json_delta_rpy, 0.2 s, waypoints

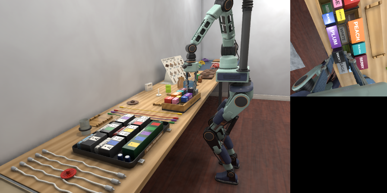R 250 302 877, 0 -2 -100, 100 -8 0, 39. Base. Camera -107 1693 1235, 45 -85 -28, -89 -45 -7

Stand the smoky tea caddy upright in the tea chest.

{"arm": {"position": {"x": 0.1, "y": 1.0, "z": -19.0}, "rotation": {"roll": 0.1, "pitch": -0.1, "yaw": 0.0}, "grip": 0.24}, "base": {"forward": 0.0, "left": 0.2, "turn_left": 0.0}}
